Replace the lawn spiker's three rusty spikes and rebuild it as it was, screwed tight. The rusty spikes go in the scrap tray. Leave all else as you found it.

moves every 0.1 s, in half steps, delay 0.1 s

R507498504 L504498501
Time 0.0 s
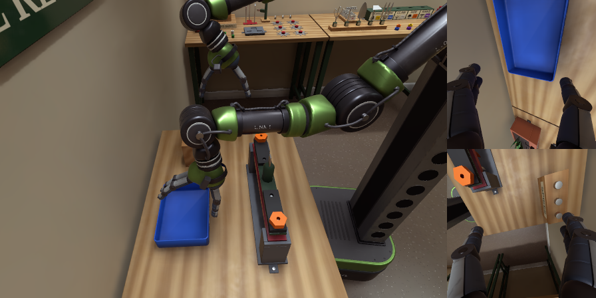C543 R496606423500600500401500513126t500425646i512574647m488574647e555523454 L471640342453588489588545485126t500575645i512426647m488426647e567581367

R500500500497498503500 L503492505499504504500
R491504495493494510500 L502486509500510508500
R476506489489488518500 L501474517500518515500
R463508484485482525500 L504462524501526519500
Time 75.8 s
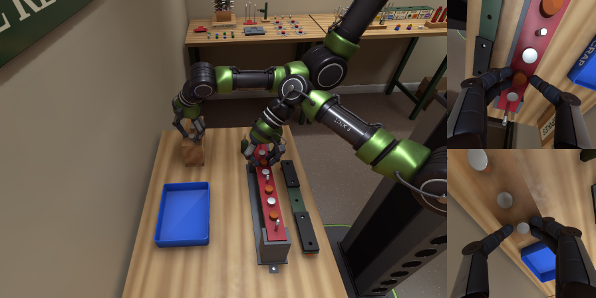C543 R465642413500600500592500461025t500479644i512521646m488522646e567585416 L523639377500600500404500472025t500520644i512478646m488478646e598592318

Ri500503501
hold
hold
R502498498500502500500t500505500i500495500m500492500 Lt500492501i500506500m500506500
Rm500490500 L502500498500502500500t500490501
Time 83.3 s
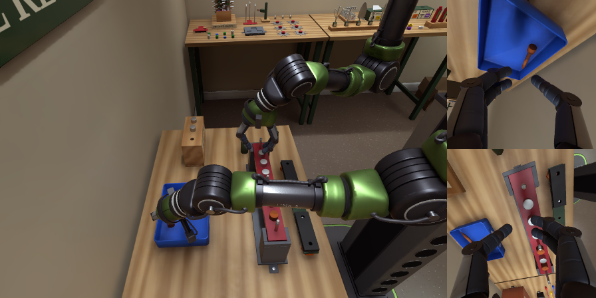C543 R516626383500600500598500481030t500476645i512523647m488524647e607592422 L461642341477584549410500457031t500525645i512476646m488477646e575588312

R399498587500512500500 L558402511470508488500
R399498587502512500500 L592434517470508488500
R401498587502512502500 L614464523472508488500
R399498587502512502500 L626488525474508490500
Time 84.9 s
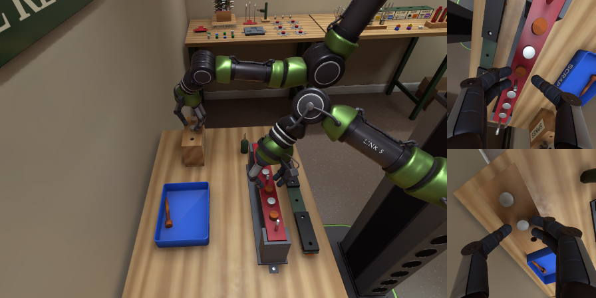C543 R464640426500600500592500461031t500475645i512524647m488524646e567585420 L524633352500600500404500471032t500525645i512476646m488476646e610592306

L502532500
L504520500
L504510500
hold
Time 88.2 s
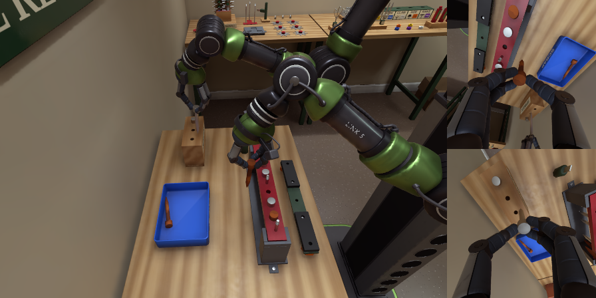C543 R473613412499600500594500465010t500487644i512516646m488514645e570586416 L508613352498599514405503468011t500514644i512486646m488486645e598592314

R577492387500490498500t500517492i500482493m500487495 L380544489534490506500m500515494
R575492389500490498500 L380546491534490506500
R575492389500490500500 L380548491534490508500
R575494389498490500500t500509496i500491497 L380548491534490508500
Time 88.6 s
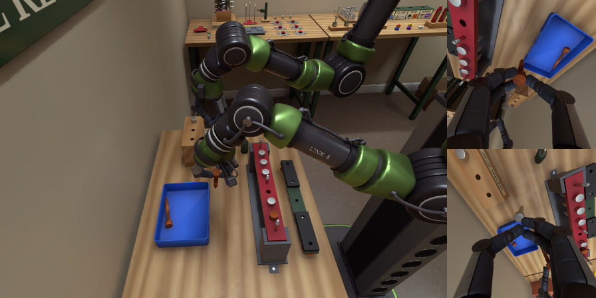C543 R486612392500600501596500470000t500498639i512505642m488506642e578589412 L486621350494594534407507464011t500514644i512486646m488486645e587591315

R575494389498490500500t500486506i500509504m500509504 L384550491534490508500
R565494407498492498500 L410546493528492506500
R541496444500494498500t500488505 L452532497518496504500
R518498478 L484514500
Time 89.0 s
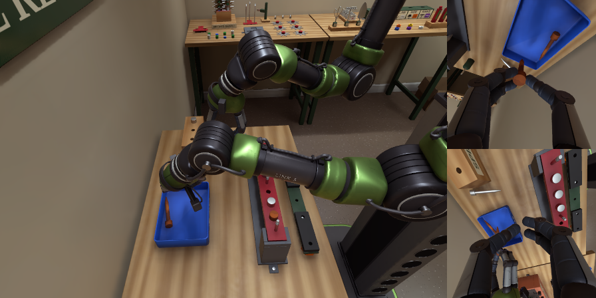C543 R498611374500600500597500476007t500488644i512511645m488512646e584590409 L467629349489586550408511461011t500514644i512486646m488486645e576587315

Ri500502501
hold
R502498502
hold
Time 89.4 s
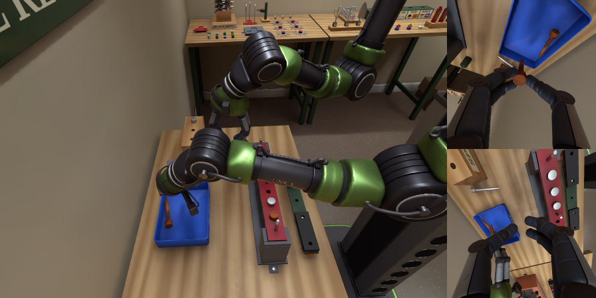C543 R499611373500600500597500477012t500485645i512514647m488514646e585590408 L466630349489585552408511461011t500514644i512486646m488486645e574587314

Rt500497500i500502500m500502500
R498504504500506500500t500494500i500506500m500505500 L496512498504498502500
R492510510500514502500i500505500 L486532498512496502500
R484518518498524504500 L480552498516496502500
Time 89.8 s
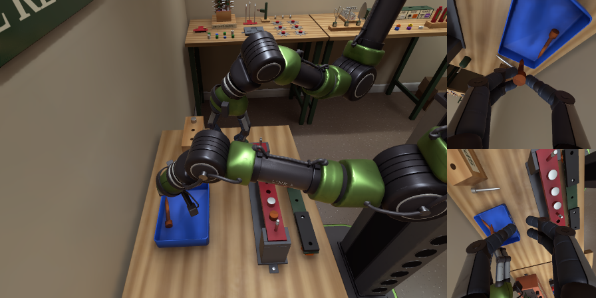C543 R499611373500600500597500476016t500482645i512516647m488516646e585590408 L466631349488584552409511461011t500514644i512486646m488486645e574587314

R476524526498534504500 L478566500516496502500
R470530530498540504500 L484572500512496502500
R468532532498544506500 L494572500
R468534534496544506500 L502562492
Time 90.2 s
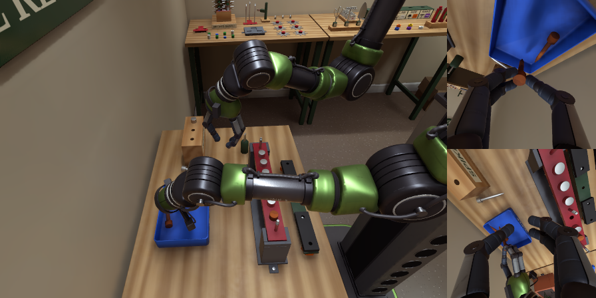C543 R494616377498600499590501456023t500479645i512519647m488519646e583589408 L462643349486579560409514460011t500514644i512486646m488486645e572586313

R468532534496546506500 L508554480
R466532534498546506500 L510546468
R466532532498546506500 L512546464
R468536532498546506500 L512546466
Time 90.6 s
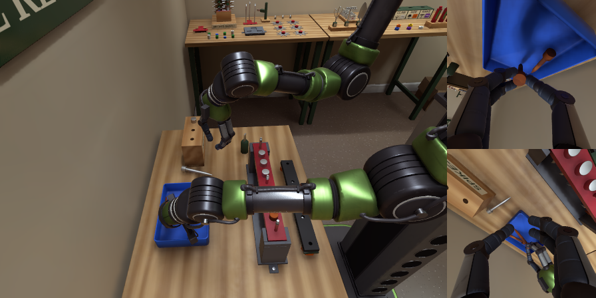C543 R487622383494600498574503433023t500479645i512519647m488519646e580589408 L463652346485578560410514460011t500514644i512486646m488486645e571586313

R468538530498546506500 L508542474
R472540528498546506500 L504530482
R476542526498546506500
R480542524498546506500
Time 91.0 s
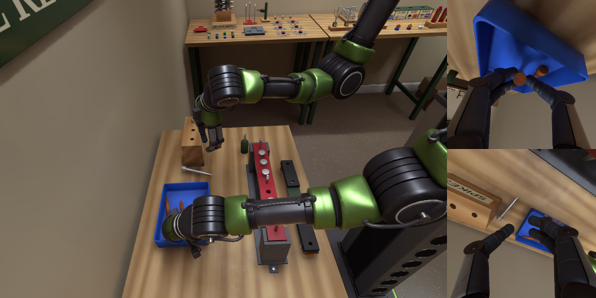C543 R482629388491600499552504415023t500479645i512519647m488519646e576587407 L464659341485578561410514460011t500514644i512485646m488486644e570586311

R482546520496546506500 Li500519491
R484548516496546506500
R486550514498546506500
R490554512498546506500
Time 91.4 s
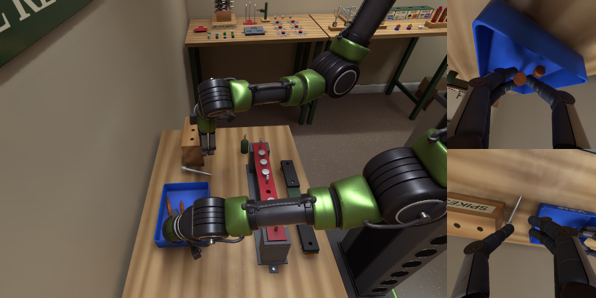C543 R478637392487599500526503404023t500479645i512519647m488519646e571585407 L464659341485578561410514460011t500514644i512485646m488486644e570586311

R492556510498546506500
R494558510496546506500
R494556508496546506500
R496554508496544504500
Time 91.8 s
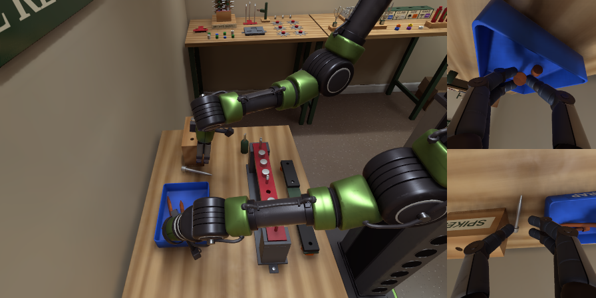C543 R476648393484599502498502400023t500479645i512519647m488519646e566583405 L464659341485578561410514460011t500514644i512485646m488486644e570586311

R496550508498540504500
R496542506498534504500
R498530504498526504500
R500516502498516502500
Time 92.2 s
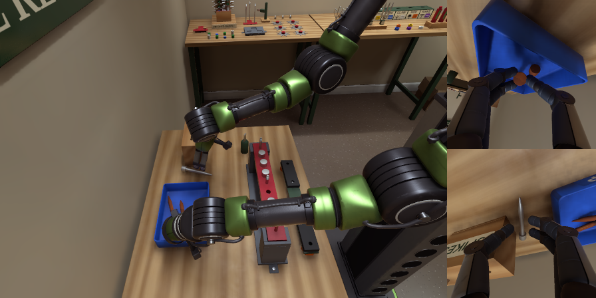C543 R475656394482598505475500403023t500479645i512519647m488519646e560580404 L464660341485578561410514460011t500514644i512485646m488486644e570586311

R502508502
R502502502500502500500
hold
Li500520491m500514496
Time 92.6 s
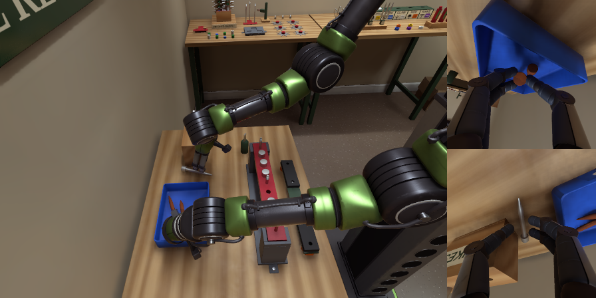C543 R475658395482598505470499405023t500479645i512519647m488519646e558578403 L464659341485578561410514460011t500514644i512485646m488486644e570586311

hold
hold
hold
hold
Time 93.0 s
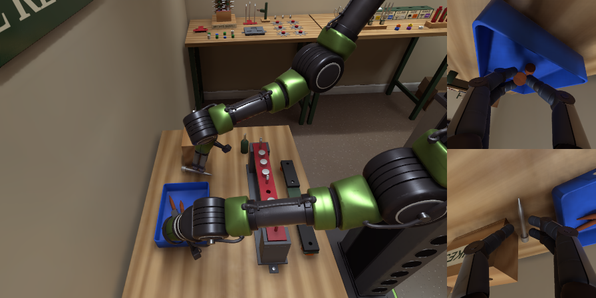C543 R474658395482598505470500405023t500479645i512519647m488519646e558578403 L464660341485578561410514460011t500514644i512485646m488486644e570586311

hold
Lt500482492m500513496
hold
hold
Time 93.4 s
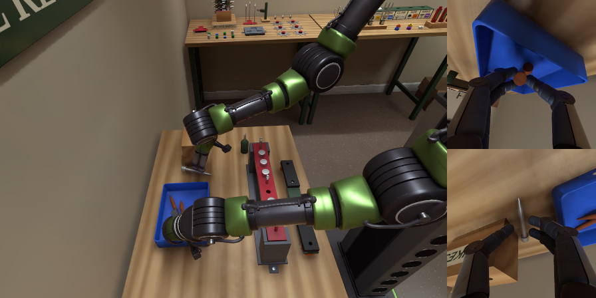C543 R474658395482598505470500405023t500479645i512519647m488519646e558578403 L464659341485578561410514460011t500514644i512486646m488486644e570586311

hold
hold
Li500519491m500512497
hold
